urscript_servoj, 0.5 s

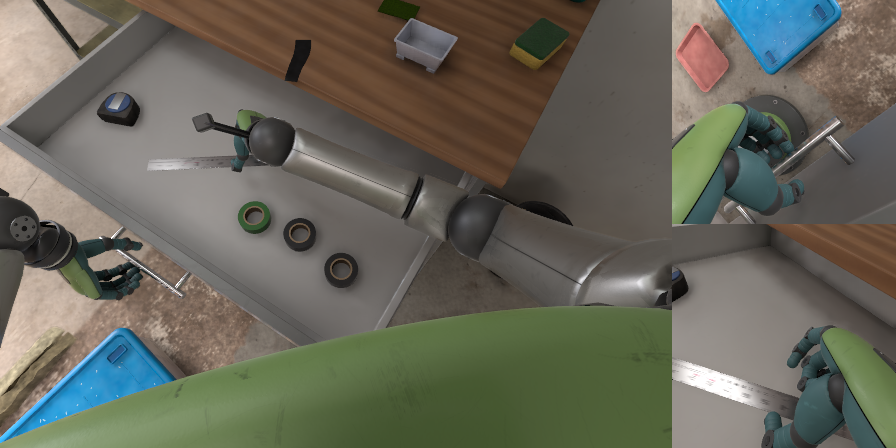R joints 33 8 -57 82 5 -57 83, 579 84 800, 10 47 -87, 98 -21 0, 33, tips 16 12 113, 17 78 110, 6 43 69, -10 42 59, -22 41 54. L joints -2 39 -8 113 48 -102 150, 391 296 800, 32 -58 -75, 52 -55 65, 31, tips 15 -22 124, 21 -67 126, 4 -69 125, -12 -69 122, -27 -71 109. Camera 107 -14 1427, 39 -9 -92, -23 -97 0
servoj([0.5836, 0.1473, -0.9995, 1.4288, 0.0821, -0.9931, 1.4439]) # right
rq_move(166) # right
set_thumb([0.016, 0.012, 0.113]) # right
set_index([0.017, 0.078, 0.110]) # right
set_middle([0.006, 0.043, 0.069]) # right
set_ring([-0.010, 0.042, 0.059]) # right
set_little([-0.022, 0.041, 0.054]) # right
servoj([-0.0319, 0.6854, -0.1360, 1.9714, 0.8354, -1.7755, 2.6109]) # left
rq_move(173) # left
set_thumb([0.015, -0.022, 0.124]) # left
set_index([0.021, -0.067, 0.126]) # left
set_middle([0.004, -0.069, 0.125]) # left
set_ring([-0.012, -0.069, 0.122]) # left
set_little([-0.027, -0.071, 0.109]) # left

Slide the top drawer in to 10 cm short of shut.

servoj([0.6428, 0.2192, -0.9232, 1.7238, 0.2086, -1.2001, 1.4462]) # right
rq_move(128) # right
set_thumb([0.016, 0.004, 0.124]) # right
set_index([0.016, 0.089, 0.124]) # right
set_middle([0.006, 0.044, 0.074]) # right
set_ring([-0.010, 0.041, 0.065]) # right
set_little([-0.021, 0.039, 0.059]) # right
servoj([-0.0322, 0.6824, -0.1400, 1.9718, 0.8304, -1.7742, 2.6135]) # left
rq_move(217) # left
set_thumb([0.015, -0.030, 0.124]) # left
set_index([0.021, -0.056, 0.126]) # left
set_middle([0.004, -0.059, 0.125]) # left
set_ring([-0.012, -0.060, 0.122]) # left
set_little([-0.028, -0.062, 0.109]) # left
